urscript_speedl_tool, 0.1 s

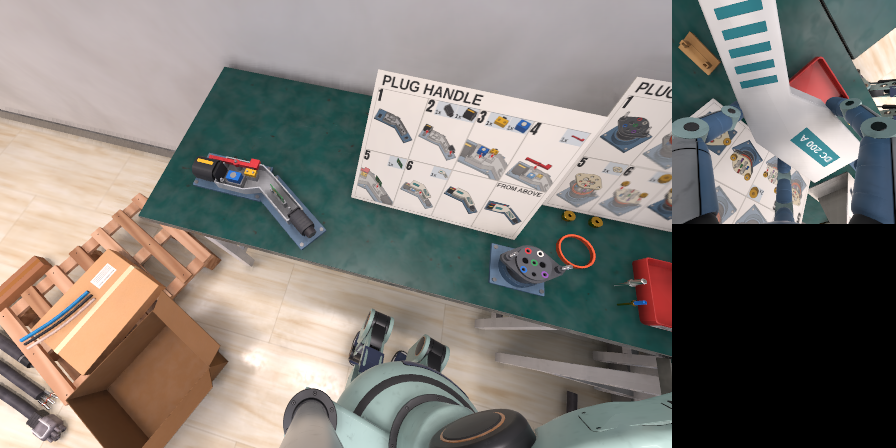R 808 471 85, 0 100 0, -100 0 -7, 91, tips 0 -53 147, 52 29 146, -41 24 146. Base. Camera 642, 0 93 36, 100 0 0

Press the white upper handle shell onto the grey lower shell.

speedl(in_tool([-0.083, 0.215, -0.027, 0.00, 0.00, 0.00]), a=5)
rq_move(119)
set_thumb([0.000, 0.000, 0.000])
set_index([0.000, 0.000, 0.000])
set_middle([0.000, 0.000, 0.000])
set_base([0.000, 0.000, 0.00])
